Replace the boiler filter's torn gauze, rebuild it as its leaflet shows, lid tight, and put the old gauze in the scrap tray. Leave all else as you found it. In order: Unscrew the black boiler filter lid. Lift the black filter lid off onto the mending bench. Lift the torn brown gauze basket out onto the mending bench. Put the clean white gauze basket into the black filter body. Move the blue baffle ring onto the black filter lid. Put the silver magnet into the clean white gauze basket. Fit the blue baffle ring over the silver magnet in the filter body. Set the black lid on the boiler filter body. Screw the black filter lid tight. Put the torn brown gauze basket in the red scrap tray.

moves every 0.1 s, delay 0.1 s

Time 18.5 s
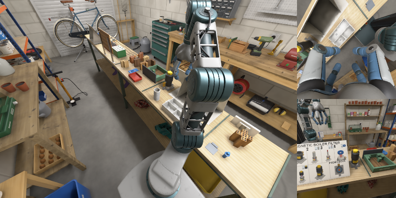C545 R545585377500600500417500444057t500462657i538500657m500538657r462500657e543553313

hold
B504500501
Rt500499500 B512500503
R499500501 B523500506
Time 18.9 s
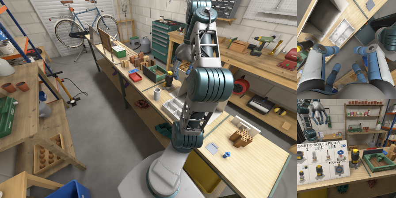C545 R545585377500600500417500444061t500460658i540500657m500540657r460500657e543553313

B534500509
B544500511
B551501513
B557501515
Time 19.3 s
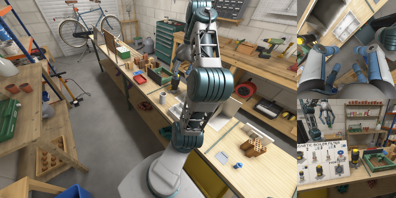C545 R545585377500600500417500444062t500459658i540500658m500540658r460500658e544553311

B562501515
B565501514
B566501515
B564501515
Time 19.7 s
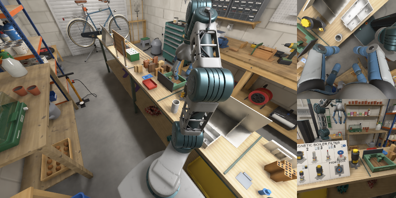C545 R545585377500600500417500444062t500459658i540500658m500540658r460500658e545553310

B561501514
B556501513
B549501511
B541500509
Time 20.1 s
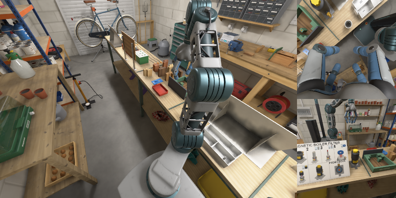C545 R545585377500600500417500444062t500459658i540500658m500540658r460500658e545553310

B532500506
B521500505
B510500504
B502500498
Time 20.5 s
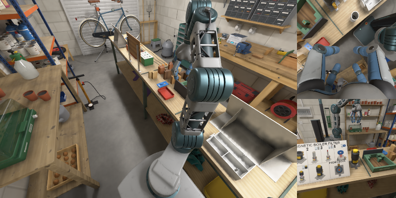C545 R545585377500600500417500444062t500459658i540500658m500540658r460500658e543553312

B500500488
B501500476
B502500465
R501500500 B502500455
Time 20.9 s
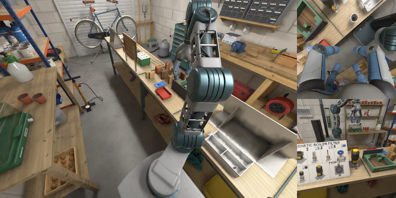C545 R545585377500600500417500444062t500459658i540500658m500540658r460500658e542553313

B503500447
B504500439
B504500433
B504500428
